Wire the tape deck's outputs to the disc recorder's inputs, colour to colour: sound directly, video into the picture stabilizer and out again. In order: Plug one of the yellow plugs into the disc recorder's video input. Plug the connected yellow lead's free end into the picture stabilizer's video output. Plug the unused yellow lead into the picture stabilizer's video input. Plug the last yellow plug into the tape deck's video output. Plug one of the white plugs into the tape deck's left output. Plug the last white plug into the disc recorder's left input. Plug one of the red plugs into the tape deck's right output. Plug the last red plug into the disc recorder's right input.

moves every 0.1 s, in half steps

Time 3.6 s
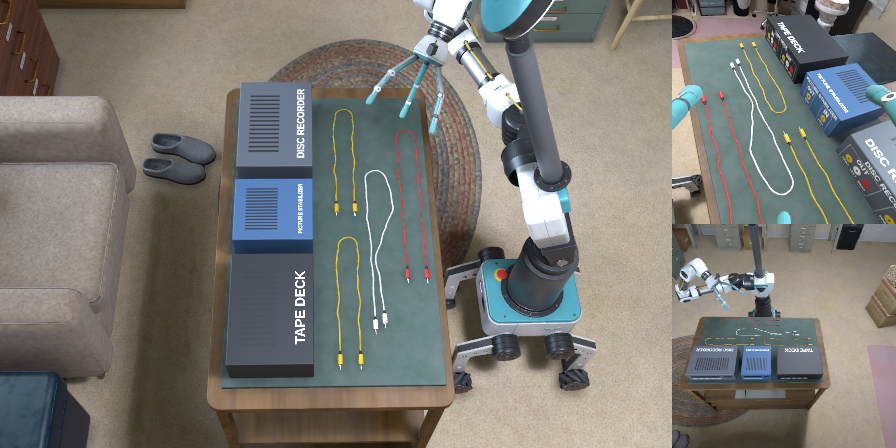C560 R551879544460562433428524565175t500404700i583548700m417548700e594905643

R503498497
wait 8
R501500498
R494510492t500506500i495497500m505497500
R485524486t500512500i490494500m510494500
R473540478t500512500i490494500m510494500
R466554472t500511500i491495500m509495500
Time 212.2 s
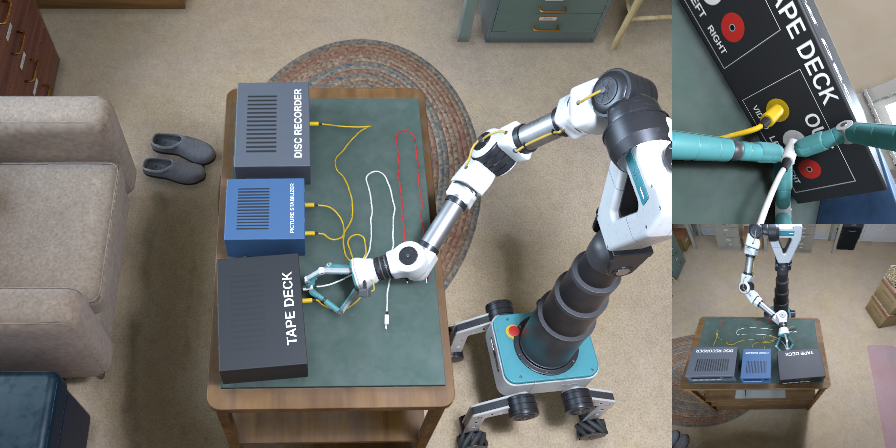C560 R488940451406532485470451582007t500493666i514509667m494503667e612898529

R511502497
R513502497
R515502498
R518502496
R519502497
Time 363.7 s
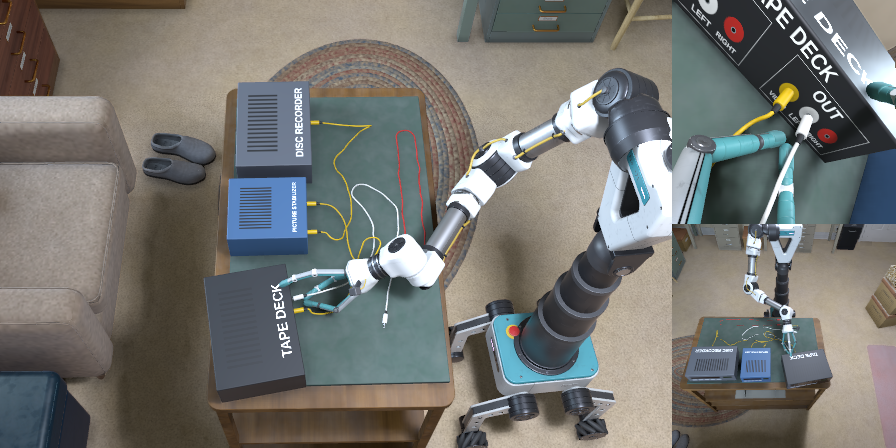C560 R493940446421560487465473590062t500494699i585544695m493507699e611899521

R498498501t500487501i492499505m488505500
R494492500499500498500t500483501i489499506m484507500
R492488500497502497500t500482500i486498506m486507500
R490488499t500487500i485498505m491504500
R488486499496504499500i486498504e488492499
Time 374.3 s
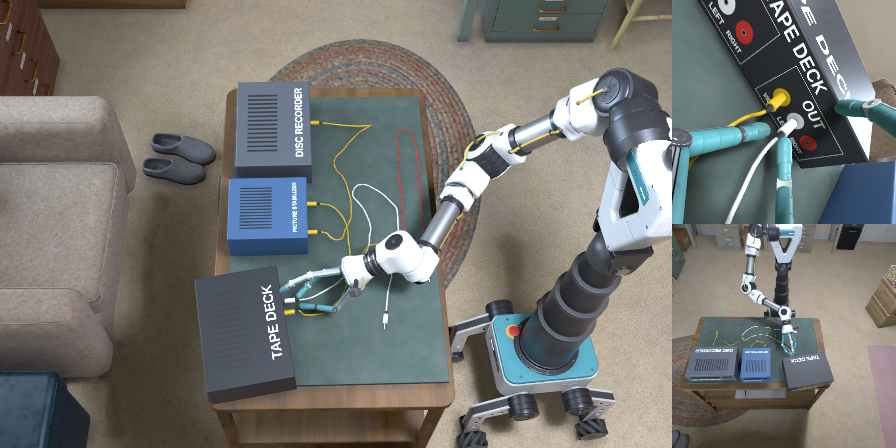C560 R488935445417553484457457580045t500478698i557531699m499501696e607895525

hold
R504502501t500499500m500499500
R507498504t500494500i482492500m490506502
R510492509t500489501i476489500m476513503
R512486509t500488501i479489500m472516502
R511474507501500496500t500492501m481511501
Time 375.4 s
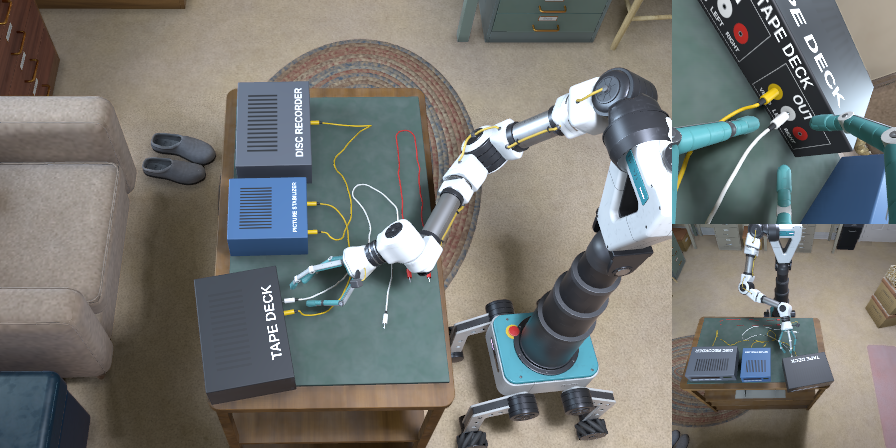C560 R491929448422561485454461580058t500465699i531518699m470517699e605893528

R505472495506500479500e464472494
R496482491504500476500e460470481
R488488484505500474500
R485494486504500476500
R487494488505500481500
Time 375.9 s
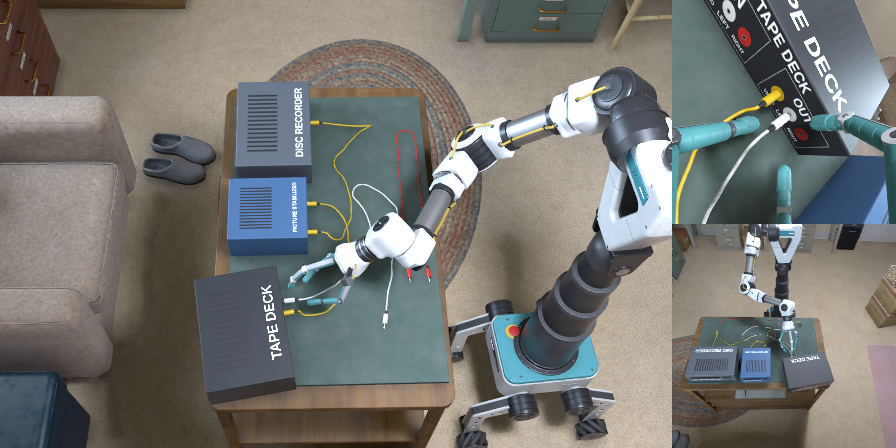C560 R491926447432572487449465578058t500465699i531518699m470517699e597887524

R494496492
R499496496502500494500
hold
hold
R502498499
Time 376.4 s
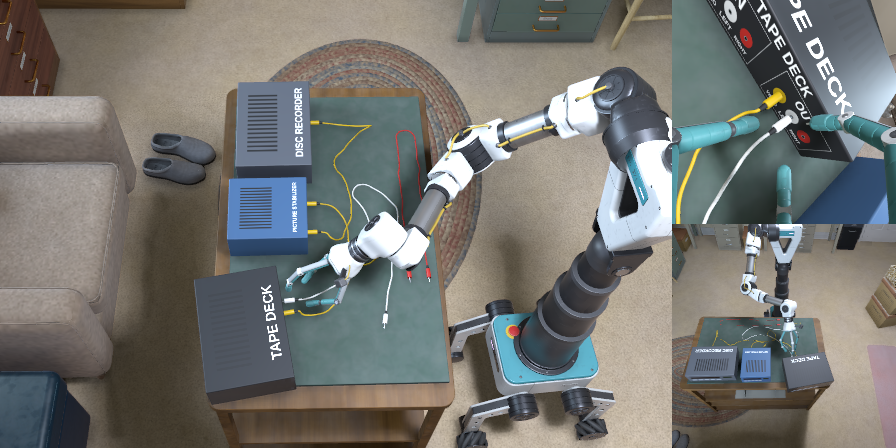C560 R490926446437577488446468578058t500465699i531518699m470517699e594885522

Rt500498500i501500500m498501500
Rt500492500i506503500m493504500
Rt500487500i510506500m489507500
Rt500484500i514508500m486508500
Rt500484500i515509500m485508500
Rt500484500i515509500m485508500
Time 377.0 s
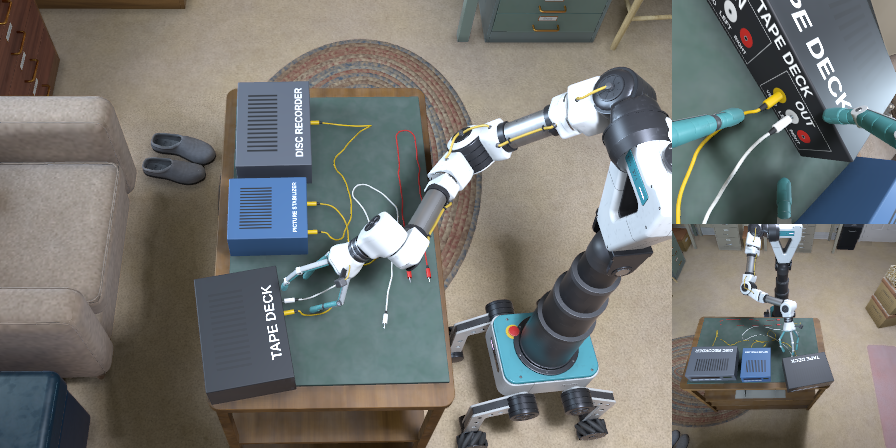C560 R490927446437577488446468578089t500448699i544525700m456525700e595885522

Rt500484500i515509500m485509500
Rt500484500i514509500m485509500
Rt500483500i514508500m485509500
Rt500483500i514508500m486508500
Rt500484500i515508500m486508500
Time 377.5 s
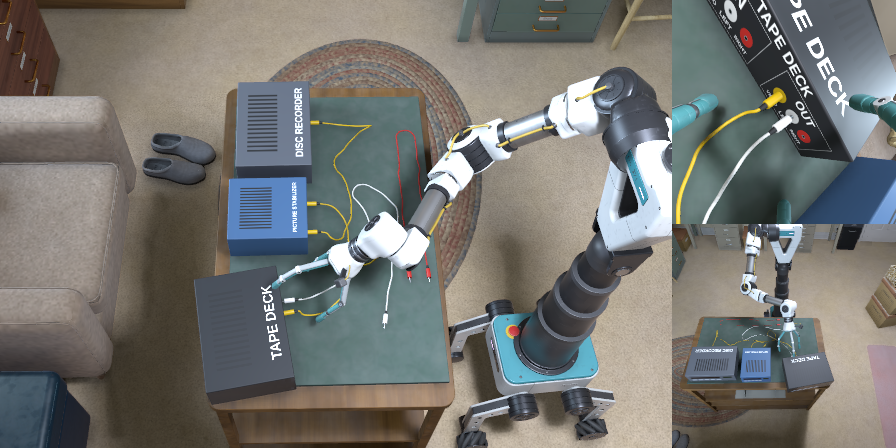C560 R490927446437577488446468578146t500420700i568540700m431540700e595885522

Rt500487500i513507500m488507500
Rt500492500
hold
R501498498501500498500
R499498498502500492500
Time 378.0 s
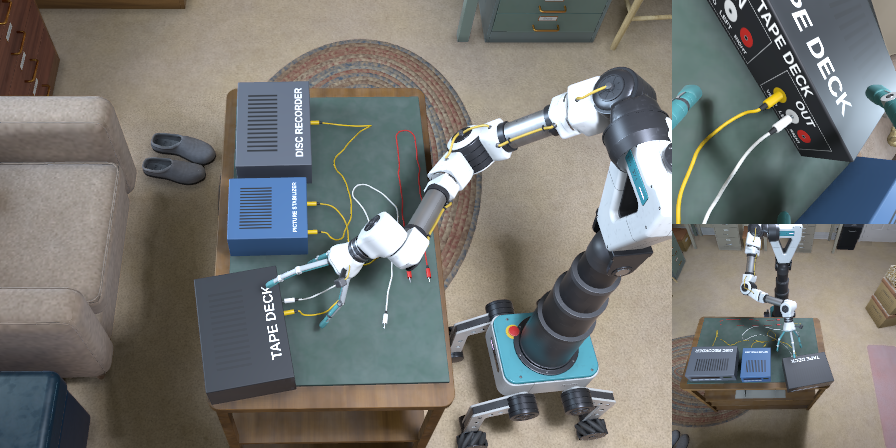C560 R490927446437577488446468578175t500403700i584548700m417548700e594885522

R497496497504500486500
R493496494504500478500
R493498494505500474500
R493502494505500474500
R495510495504500478500
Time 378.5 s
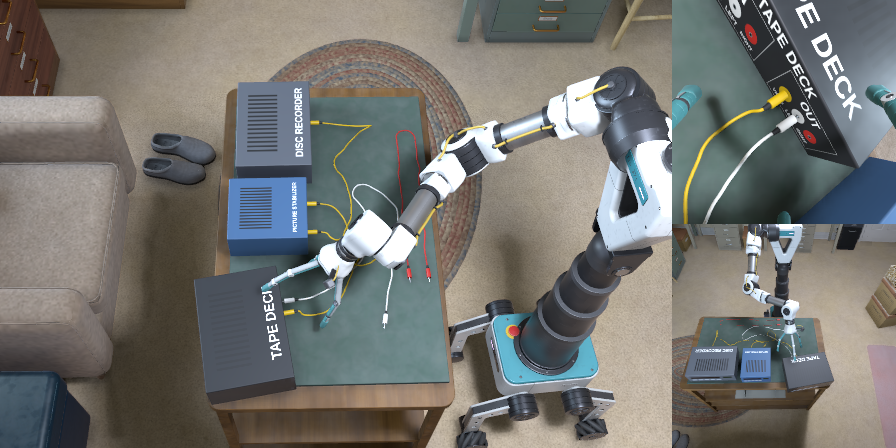C560 R489928445449586490442474577175t500403700i584548700m417548700e589881517

R497516495504500486500
R501520498502500492500
R502524499
R504524501
R508522502
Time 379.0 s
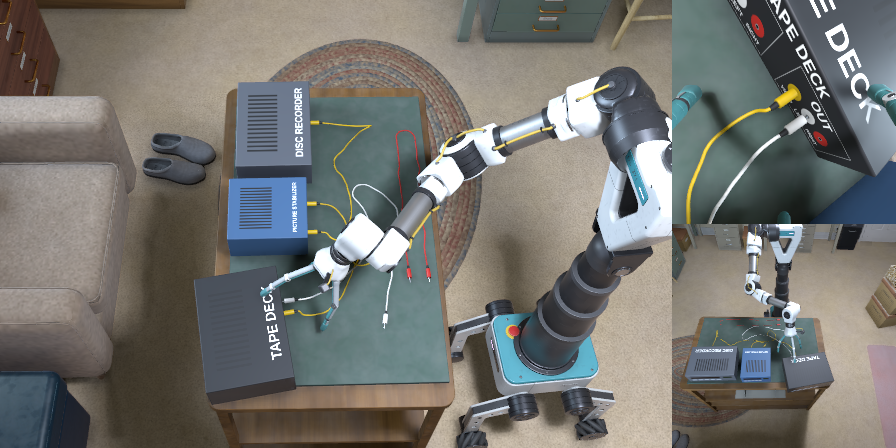C560 R489932445454588491440476577175t500403700i585549699m417548700e588880514

R511516507
R514512510i496498501e504504516
R517508513i493497502
R521506514i490497504
R525504515i488496505
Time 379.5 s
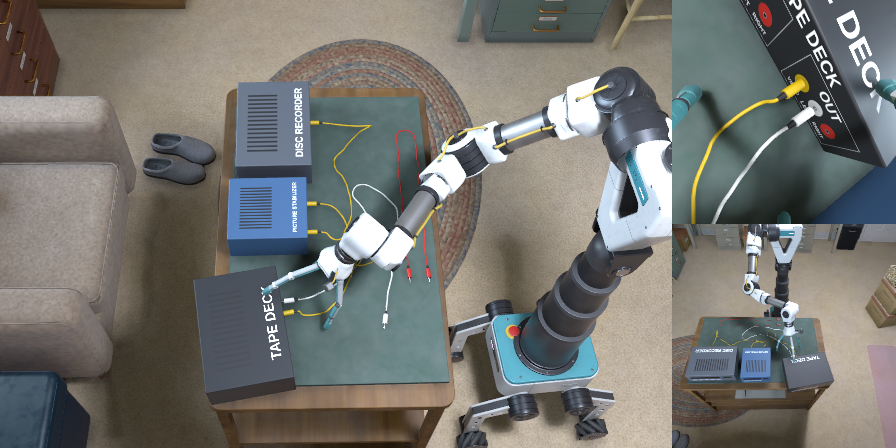C560 R491934447453588491440476577175t500403700i592551696m417548700e590881517

R524502517i486495505
R522502516i484494506
R522502516i482493506
R521504514i482493506
R518504511i481493507
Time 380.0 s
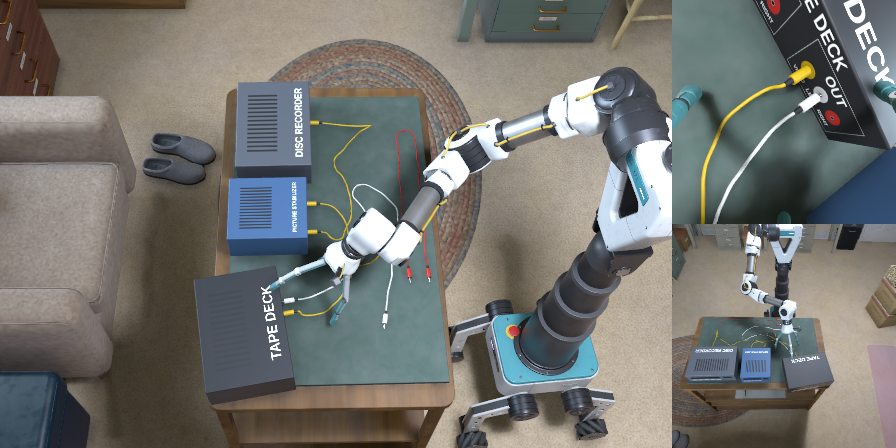C560 R495933450452587491440476576175t500403700i589550697m417548700e592883521

Ri481493507
Ri479492507
Ri478492507
Ri477491508
Ri476491508
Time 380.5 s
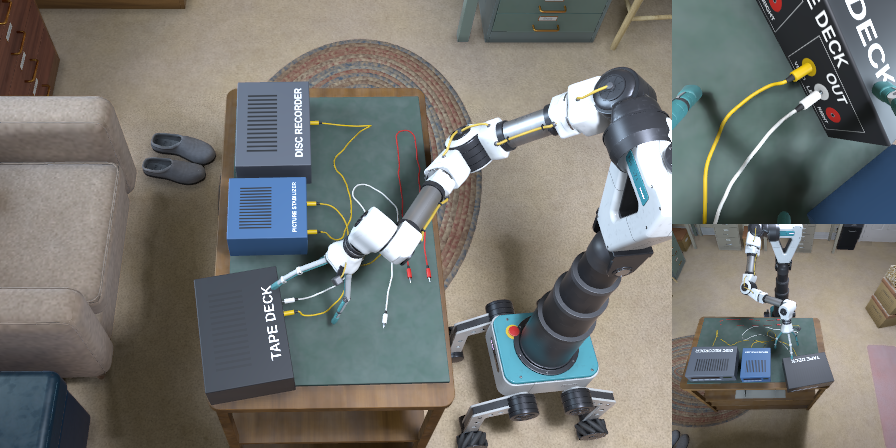C560 R495933450452587491440476576175t500403700i588550698m417548700e593883522

Ri475491508
Ri475490508
Ri474490508
Ri473490508
hold
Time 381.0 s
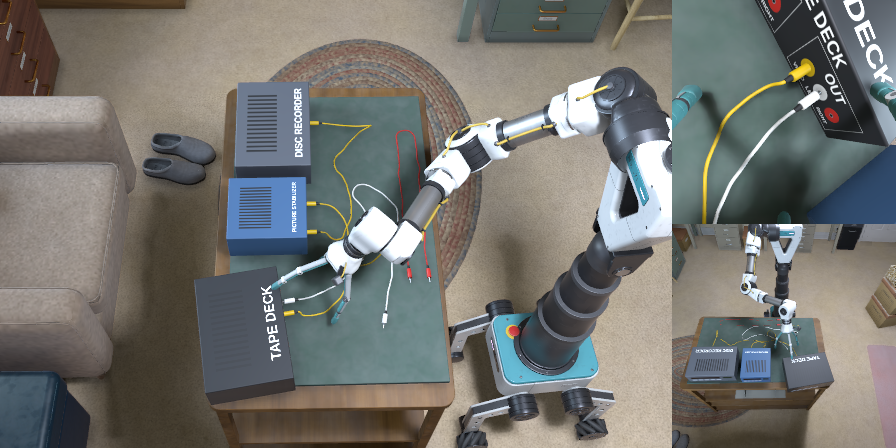C560 R495933450452587490440475576175t500403700i587549698m417548700e593883522

Ri472490508
hold
Ri471490508
hold
Ri470489507
hold
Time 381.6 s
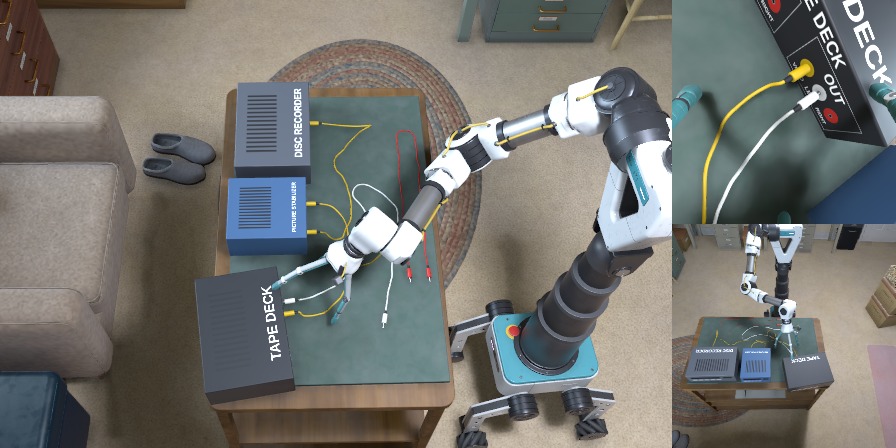C560 R495933450452587490440475576175t500403700i586549699m417548700e593883522

Ri470489507
Ri470490507
hold
R507512504
hold
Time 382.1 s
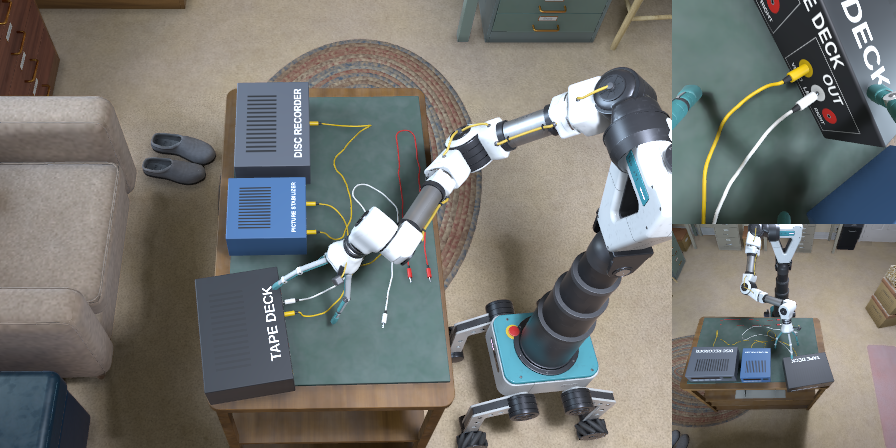C560 R495932450451587490440475576175t500403700i584548699m417548700e593883522

Ri470490508
R507506504t500505500i488496504m504498500
R507490504t500510500i496499502m509495500
R505466504t500512500i497499501m509495499
R502430501t500511500i496499501m509495499e477474500
R499402489t500511500m509495500e469464494
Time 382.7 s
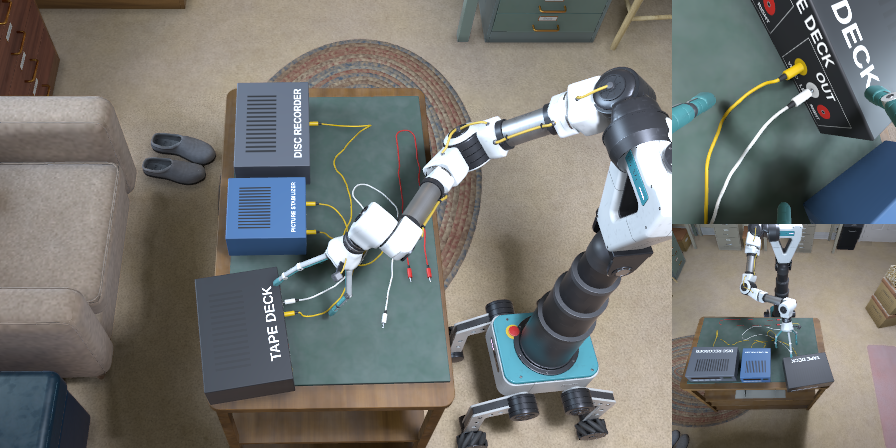C560 R496927450453588491440476577159t500419700i582548700m430541699e592882522

R496388470500502500500t500511500m511494500e461456475
R489392447499504502500t500511500m511494500e459456452
R485410425499504504500t500511500m510494500e462458434
R482432421499504504500t500511500m510494500
R484452429t500511500m509494500
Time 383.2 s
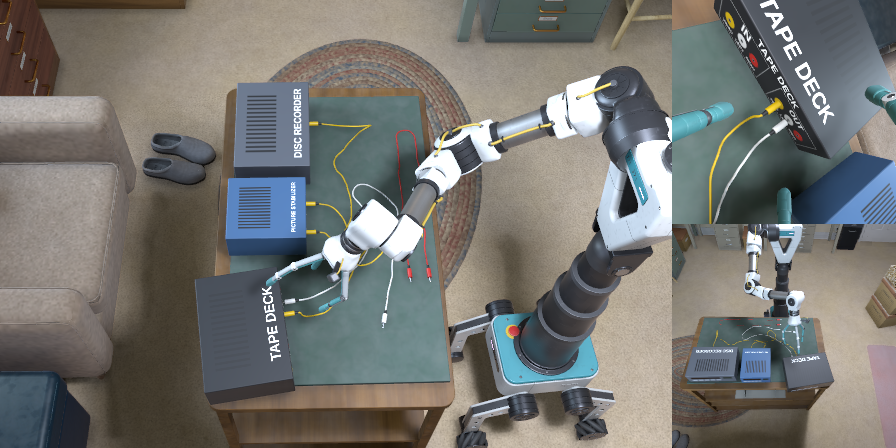C560 R493908439452587491442476578133t500438700i583548699m447531699e584874513

R489466447499502504500t500503500i491495502m505497500
R496480470t500500499i499499500m501500500
Rt500502500i496498500m501499500
Ri494497499
Ri491495499
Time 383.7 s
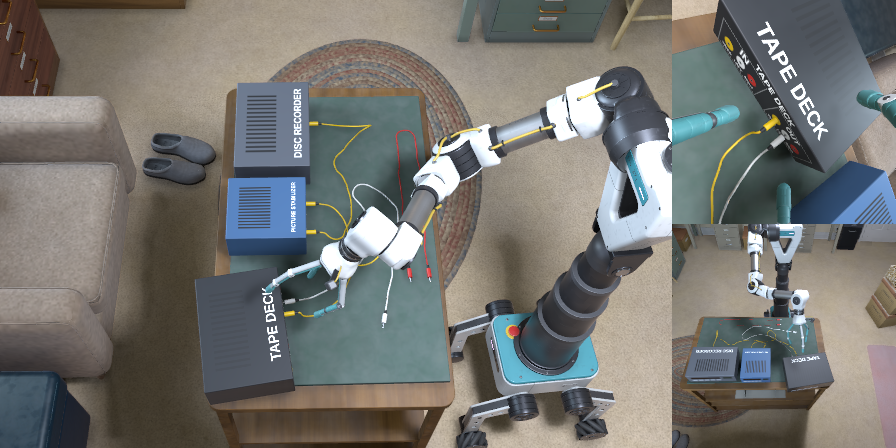C560 R491905434451587491443475579120t500443700i573543700m450528699e582871507

Ri491495499m501500500
Ri490494500
Ri489494500
Ri489493500
Ri489494500
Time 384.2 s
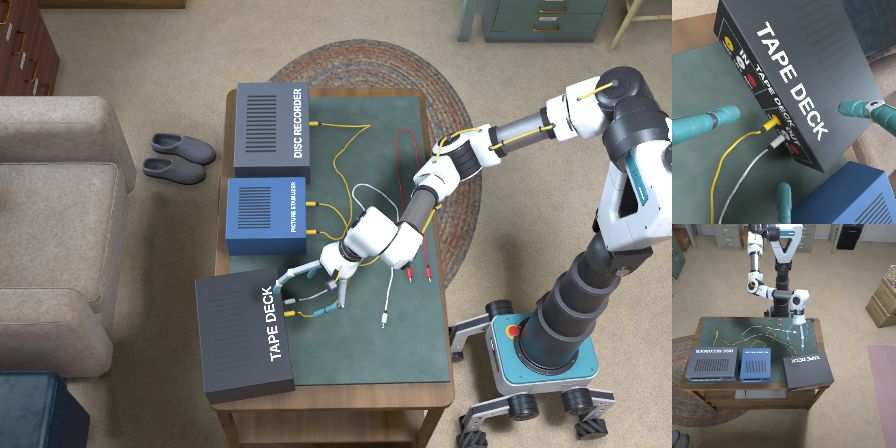C560 R491905434451587491443475579106t500444700i557533699m451529699e582871507

Rt500502500i498499501m502498500
R502498501t500500499i499499500m501500500 B500500501
R502498507500502500500t500499500i496497500 B501500503
R502498515t500499500i496498500m499501500 B501500506
R502498523500504500500i496498500m499500500 B501500508
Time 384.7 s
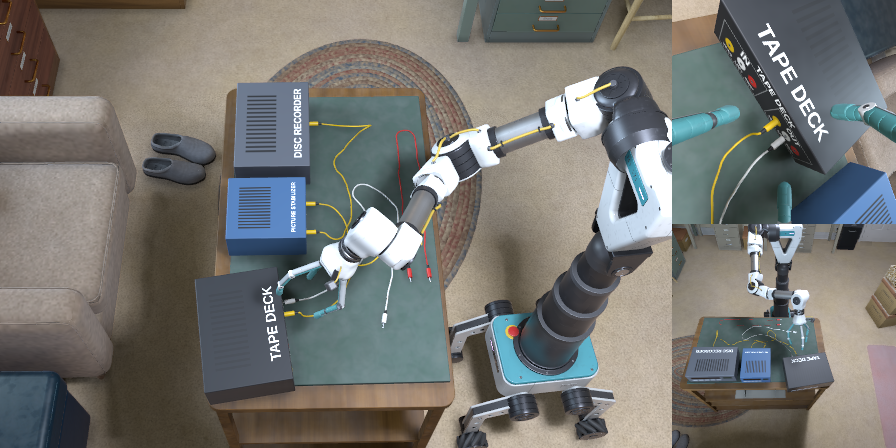C560 R491905433451587491443476578101t500443699i551529700m452528699e582872507

R502498530500506500500 B502499511
R504498538500508500500 B503499513
R502498546500508500500 B503499516
R502498554500510500500e504506540 B503500518
R503496559500510500500 B504500519
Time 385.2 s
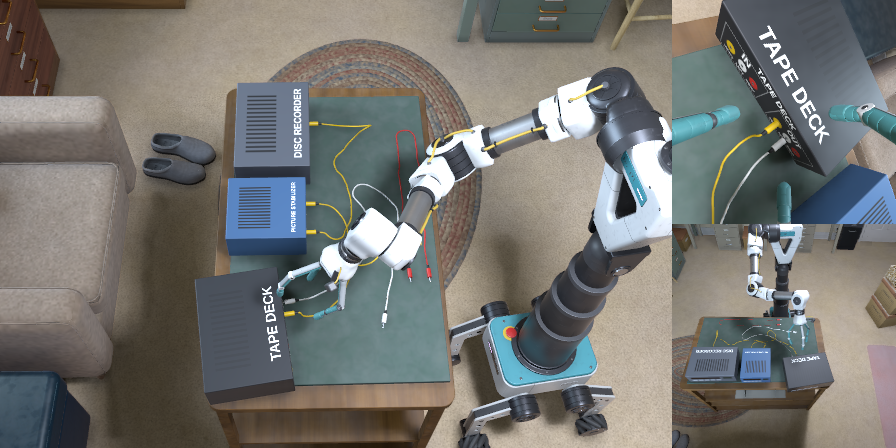C560 R491905433451587491443476578100t500443699i549529699m451528699e579874508

R504498563500510500500 B504499521
R502498567500512500500 B504499522
R505498574502512501500 B504499523
R504496576502512501500 B504499523
R504498576502512501500e511508553 B504499524
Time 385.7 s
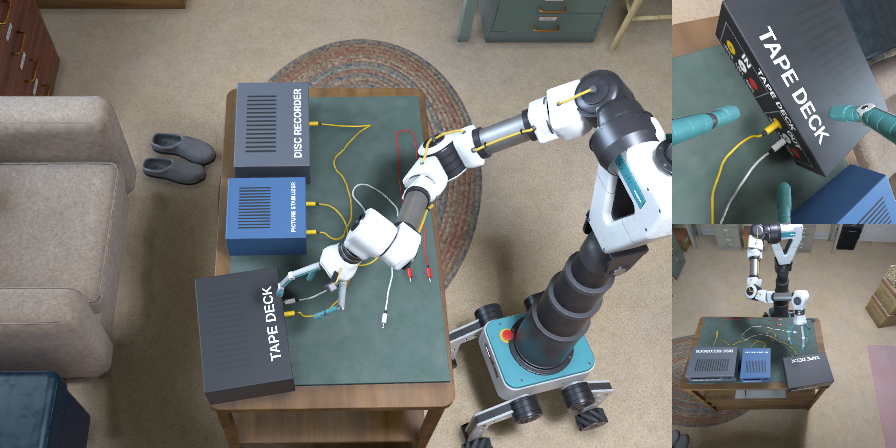C560 R491905433451587491442476578100t500443699i549529699m451528699e574876510

R505498574500512500500e511506553 B504499524
R503498573500514500500e509506552 B504499523
R503498571500514500500e509506550 B504499522
R504496569500512500500 B504500521
R503496565500510500500 B504500520
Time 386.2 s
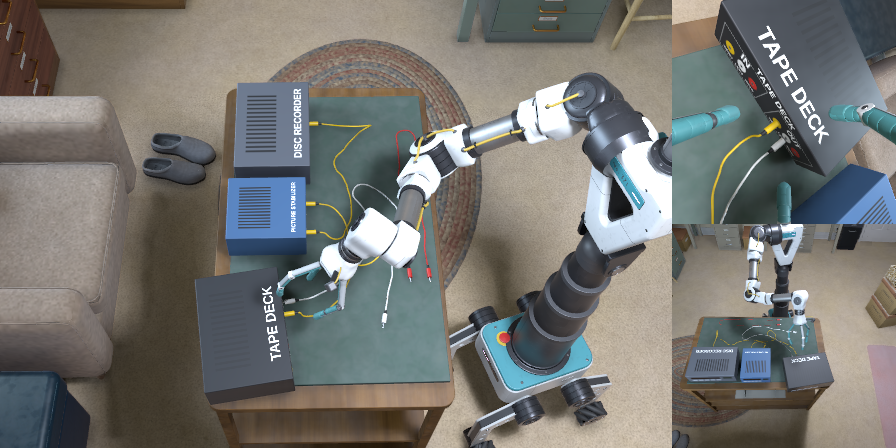C560 R491905433451586491443476578100t500443699i549529699m451528699e570877512

R505498559500510500500 B504499518
R504498553500510500500 B503499516
R503498549502508501500 B503499514
R504498540502506501500 B502500512
R502496532502506501500 B502500510
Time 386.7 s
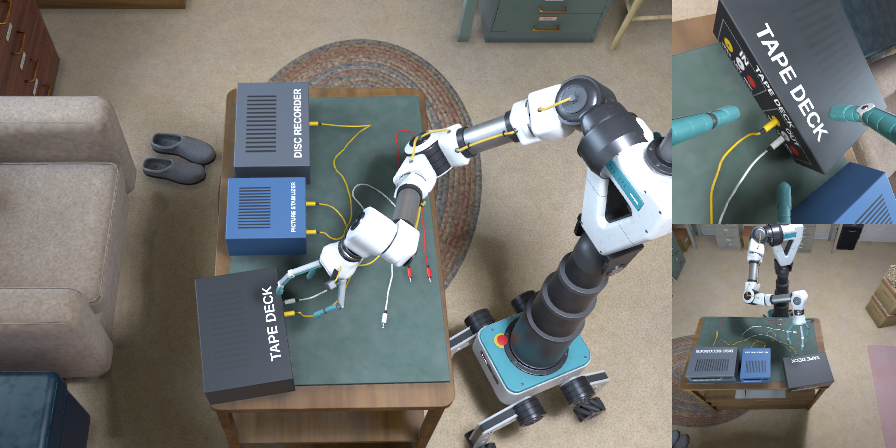C560 R491906434451586491443476579100t500443699i549529699m451528699e567879513

R502498523 B501500507
R505496514 B501500504
hold
R503498505 B500500501
R502498507500502500500 B500500502
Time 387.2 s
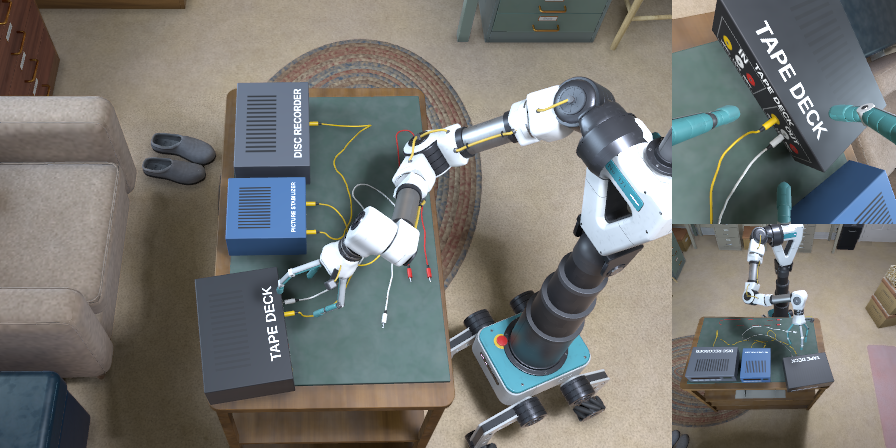C560 R491905434451587492443475579100t500443699i549529699m451528699e567879514

R503498511 B501499504
R502498517500504500500 B501499506
R502498521 B501500507
R503496526500504500500e502496523 B501500508
R505496528500504500500e501496527 B502500510
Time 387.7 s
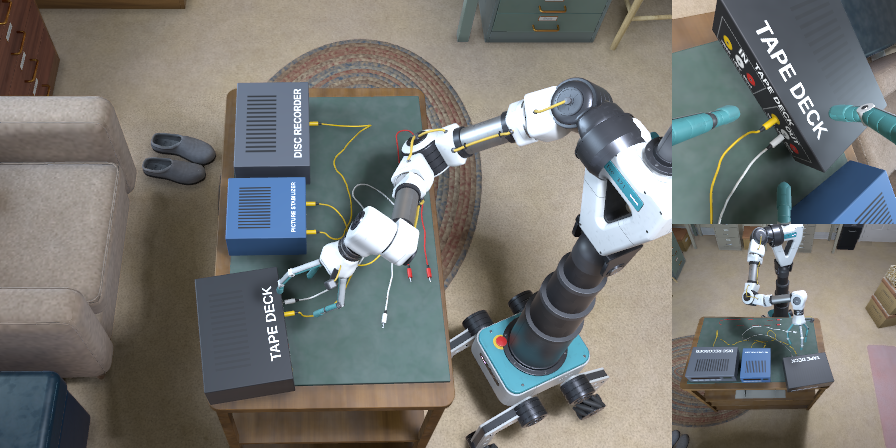C560 R491905434451587491443476579100t500443699i549529699m451528699e566880514

R504496532500506500500 B502499512
R502498538500506500500 B502499513
R503498542500508500500 B503499513
R504498547500508500500 B503500514
R501498548500508500500 B503500515
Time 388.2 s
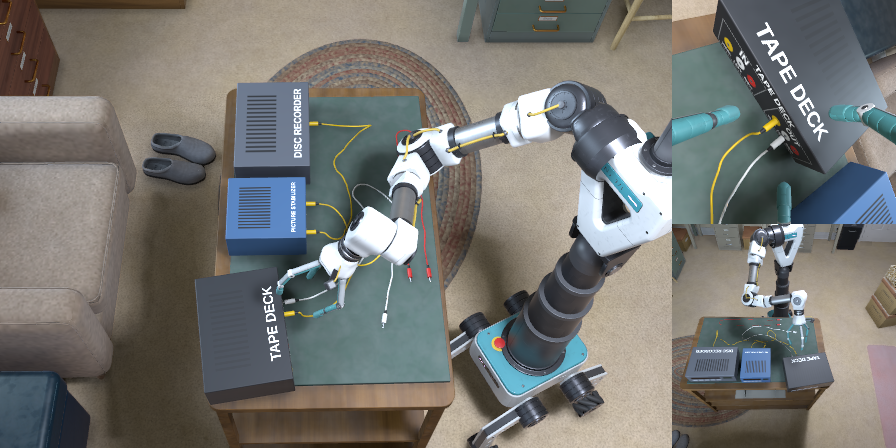C560 R491906434451587491443476579100t500443699i549529699m451528699e563880515

R503496551500508500500 B503500516
R505496551500510500500 B503499517
R504496555502510501500e509496544 B503499518
R506498555502510501500e508496546 B503499518
R503498559500510500500 B503500518
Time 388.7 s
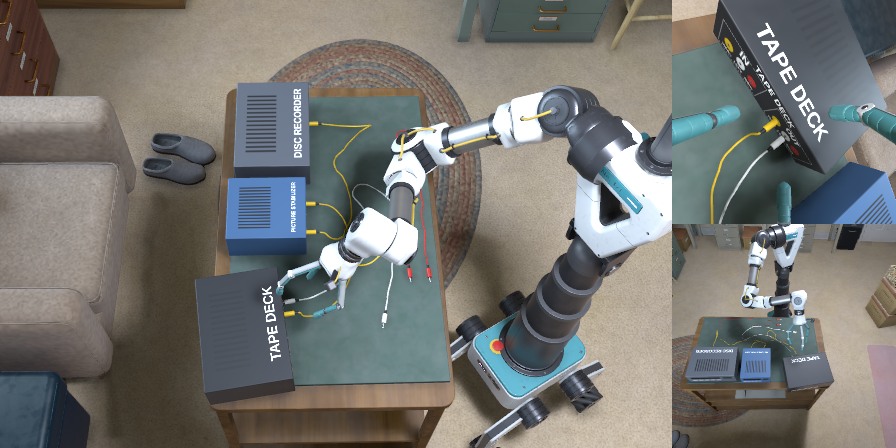C560 R491906434451587491443476579100t500443699i549529699m451528699e559880516

R503498557500510500500 B503500518
R505498557500510500500 B504499518
R506498555500510500500 B504499517
R503498557500510500500 B503499517
R503496557500508500500 B503499517
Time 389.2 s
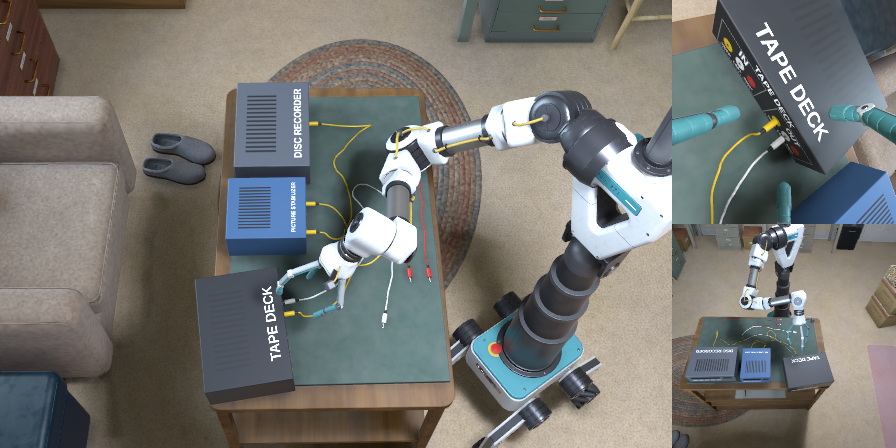C560 R491906434451587491443476579100t500443699i549529699m451528699e556880518

R506496553502508501500 B503499517
R502498552502508501500e508490546 B503500516
R503498549500508500500e509490544 B503500515
R504496547500508500500e507490543 B503500514
R505496541500508500500e508492539 B502499513
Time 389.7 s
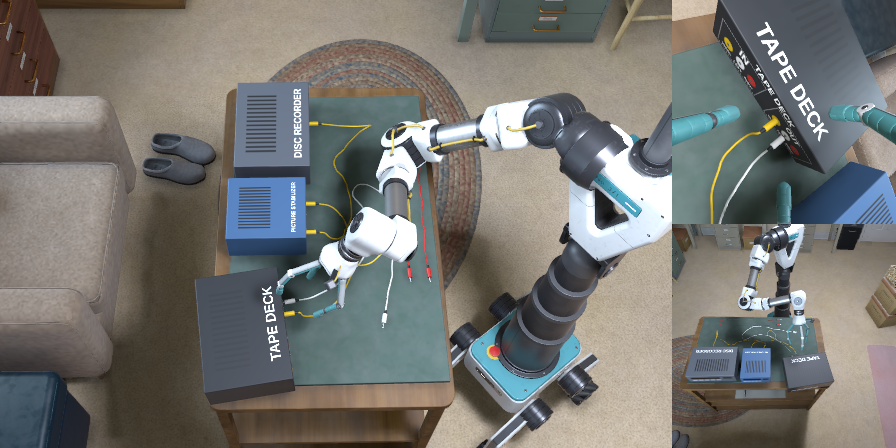C560 R491906434451587491443476579100t500443699i549529699m451528699e553879520

R504496538 B502499511
R503496534500506500500 B502499510
R502498532 B502500509
R501498525500504500500 B501500508
R504498522502504501500 B501500506
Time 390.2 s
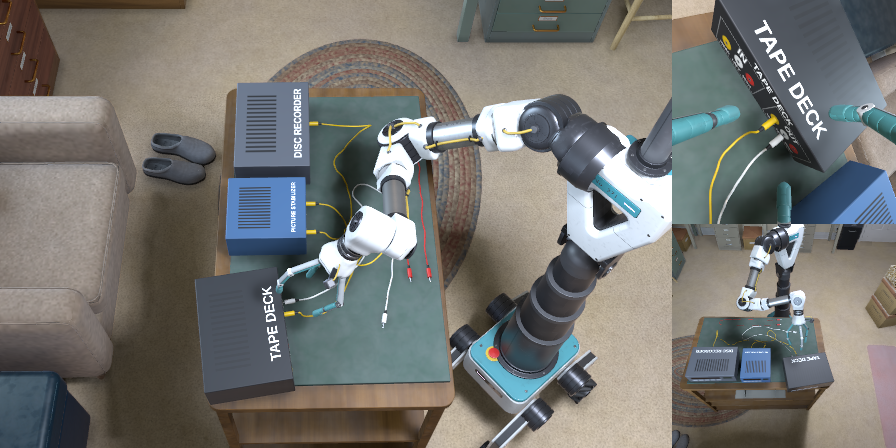C560 R491906435451587491443476579100t500443699i549529699m451528699e551878521

R504496516 B501500505
R503496511 B501500503
R502496507500502500500 B500500502
hold
hold
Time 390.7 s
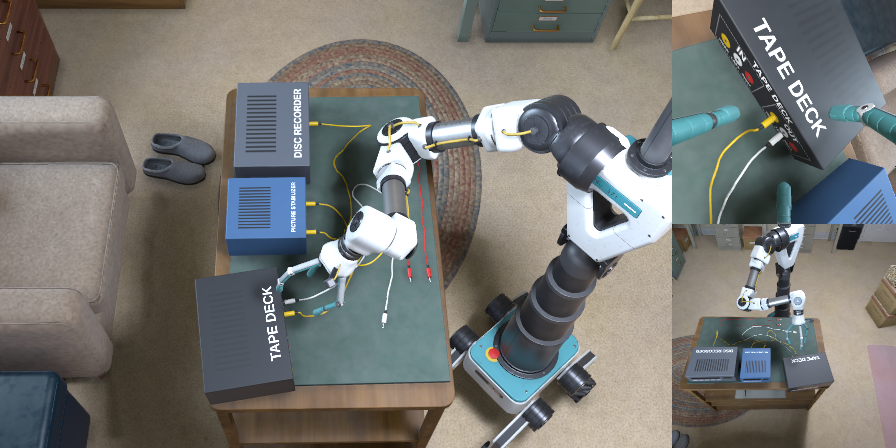C560 R491905435451587492444476579100t500443699i549529699m451528699e551877522

hold
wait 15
R501496498
R489496495501500498500
R473496486501502496500
R448496478500502492500
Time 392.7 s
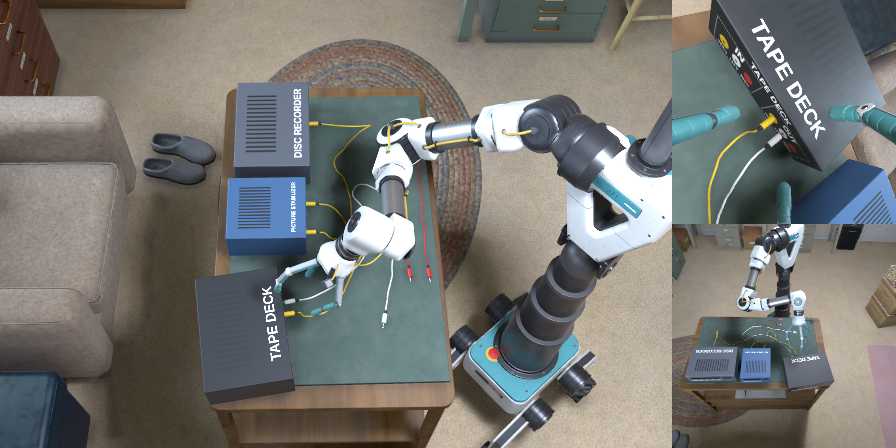C560 R489905435452587492444476579100t500443699i549529699m451528699e550877520

R425496469501504488500
R407494462502504486500
R394494457502504484500
R388494453502504484500e454458404
R388492453502504484500e453450400
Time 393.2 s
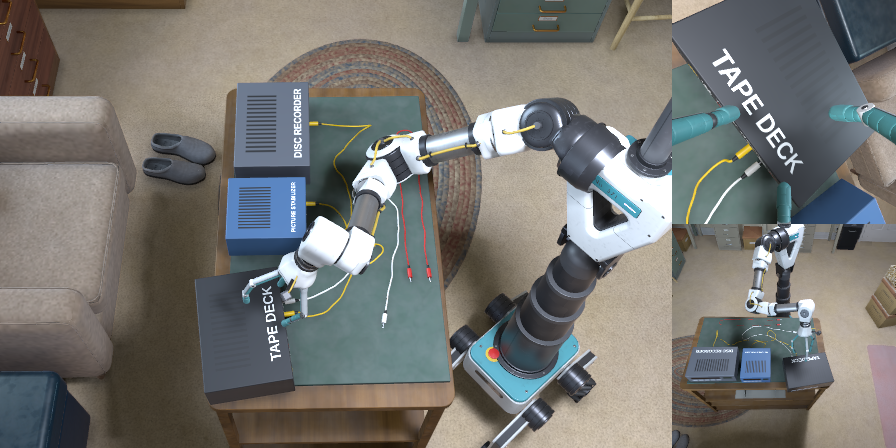C560 R471906427461592495444481581100t500443699i549529699m451528699e542873504

R396492457502504486500e458446402
R407492460500504485500e466446406
R425494469501504490500
R446494477500502494500
R468496487
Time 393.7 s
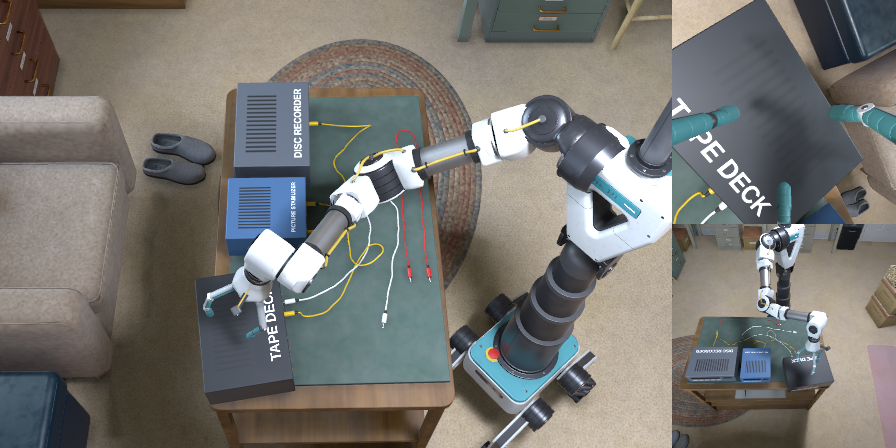C560 R452905420470595497444485582100t500443699i549529699m451528699e535863486

R487496494500500500500
hold
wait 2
R504496499
hold
Re496500499
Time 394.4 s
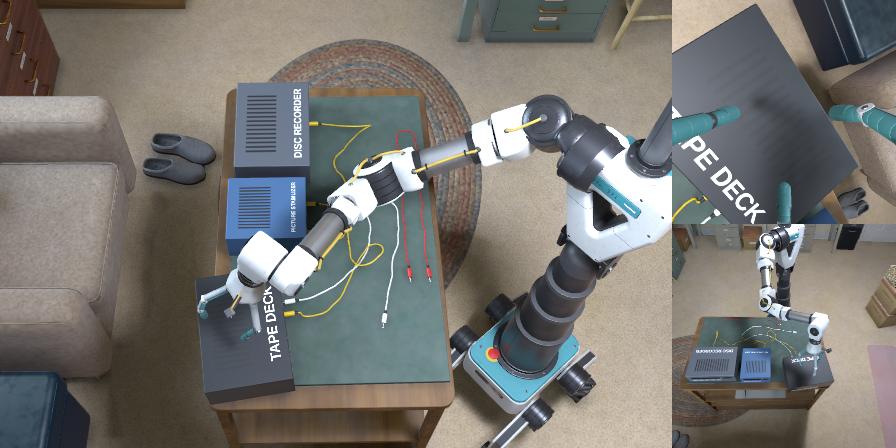C560 R450905419471596497444486582100t500443699i549529699m451528699e535861484

hold
R502496501e495506496
R502494501e493510496
Re493514496
Re491518495
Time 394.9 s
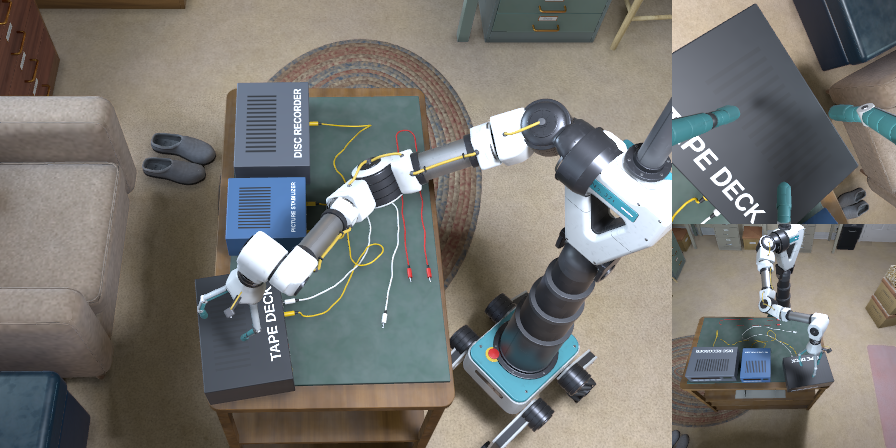C560 R450905419471596497444486582100t500443699i549529699m451528699e534863484

Re491520494
Re491522494
Re489524493
R504494501e488526492
Re486528492
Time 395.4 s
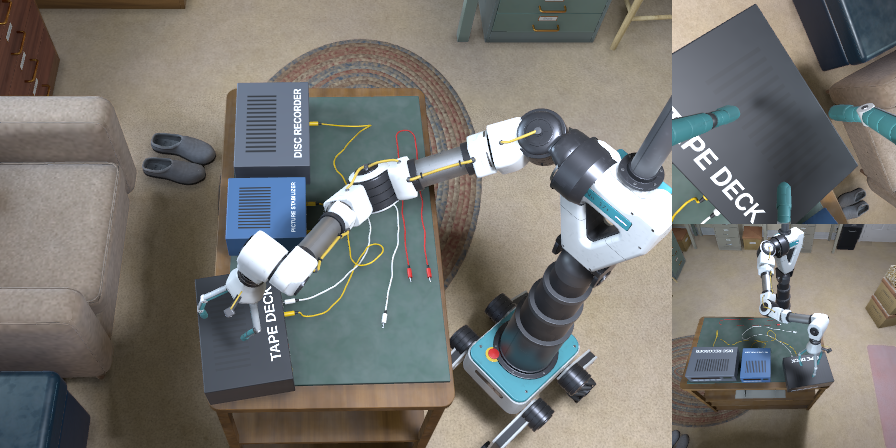C560 R450905419471596497444486582100t500443699i549529699m451528699e532868483

R504494501e486530492
Re484530489
Re484532489
Re484532489
Re484532489
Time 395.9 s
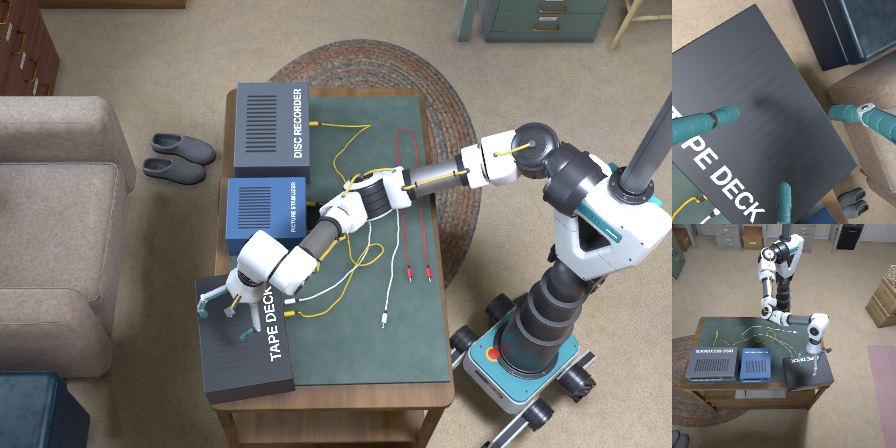C560 R450905419470595497444486582100t500443699i549529699m451528699e529875481

Re484532489
Re483532487
Re483532487
Re483532487
Re482530489
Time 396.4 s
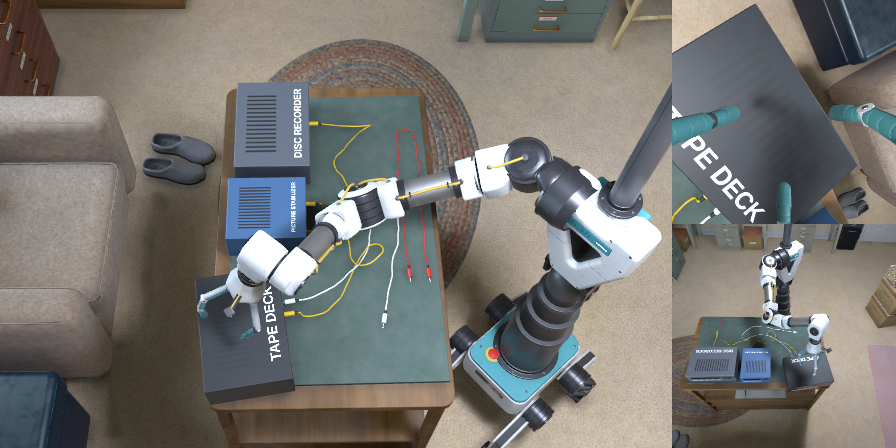C560 R450905419470595497444486582100t500443699i549529699m451528699e526882479

Re478524496
Re473514507
Re470506519
Re469502523
Re471502523
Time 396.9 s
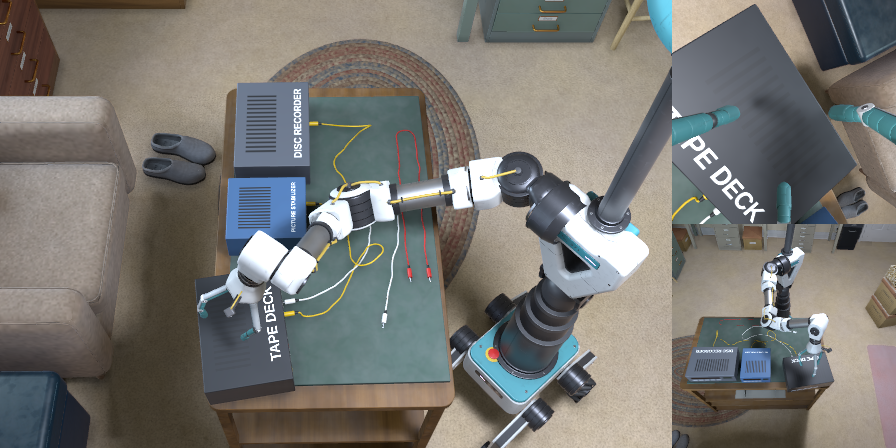C560 R450905419470595497445485582100t500443699i549529699m451528699e521885481

Re472502519
Re474504518
R504498499e477504515
Re480504511
Re485502510
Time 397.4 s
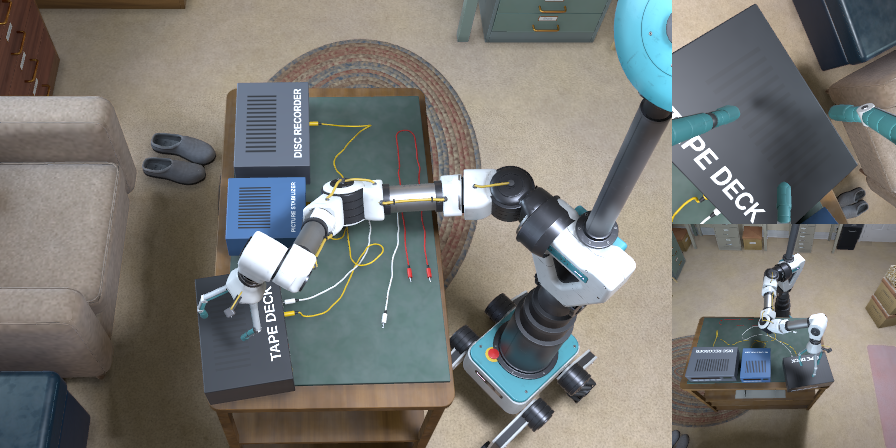C560 R450905419470595497444485582100t500443699i549529699m451528699e516886485

R504498501e487502509
Re490502508
R502500501
Re493502502
hold
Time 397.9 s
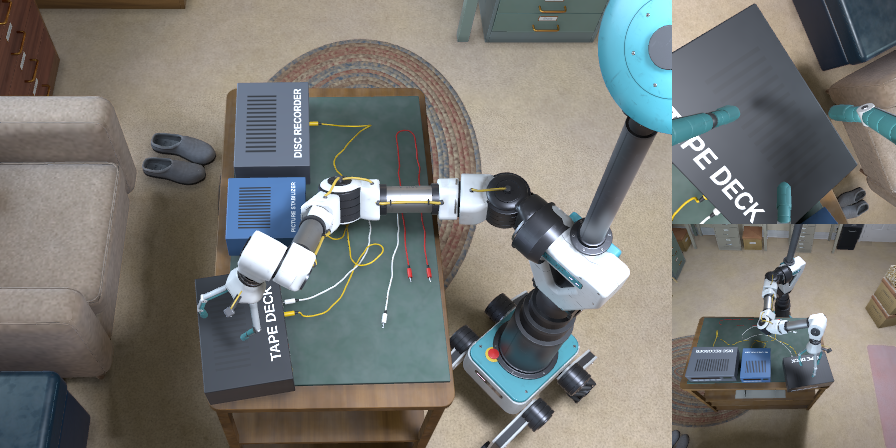C560 R450905420470595497444485582100t500443699i549529699m451528699e514886486

hold
hold
hold
R494504484501500498500e499490487
R480510468499502496500e497474472
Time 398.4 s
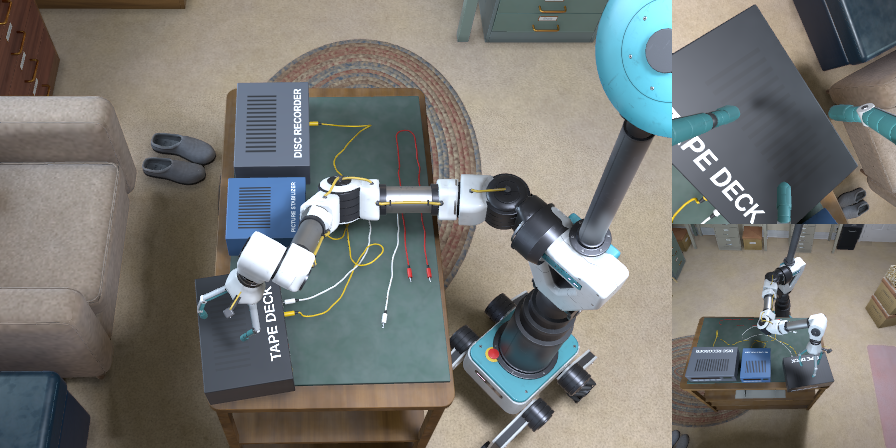C560 R450905418471596497444486582100t500443699i549529699m451528699e514886486

R452518449500502494500e497454449
R426522443500502494500e501450421
R402524450501502496500e505450398
R391526460e513448383
R403520476e518452389
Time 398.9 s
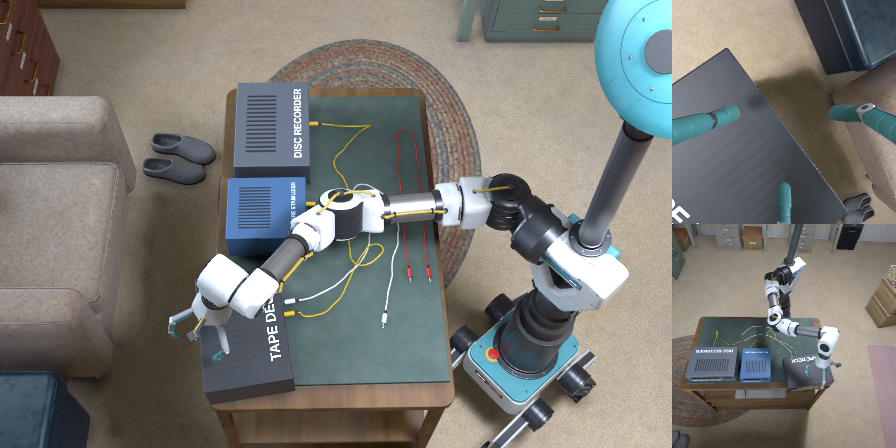C560 R435910409476597498445488583100t500443699i549529699m451528699e514876470

R427516486e518458405
R448512492e521464417
R459514491499500502500e536460400
R466514495e545458388
R478522496e540472405
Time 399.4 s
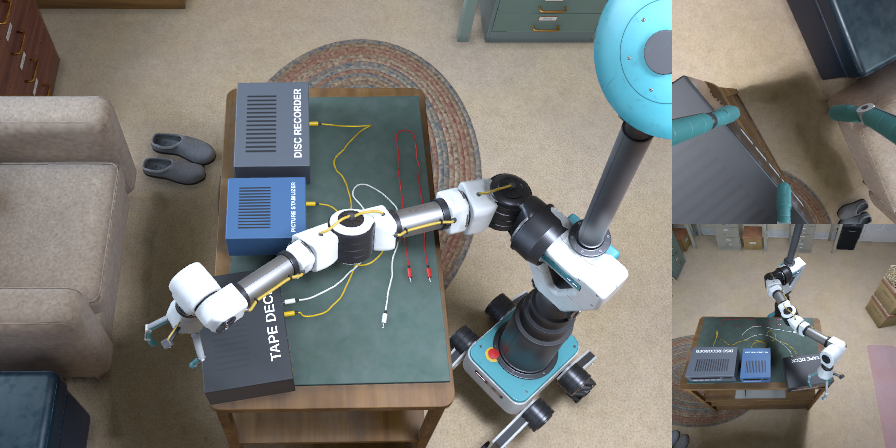C560 R421915406476597498445489583100t500443699i549529699m451528699e519867451

R489530501499500504500e519500451
R499538504e491528510
R505544505e480542544
R509548506e477544548
R511548505e481540538
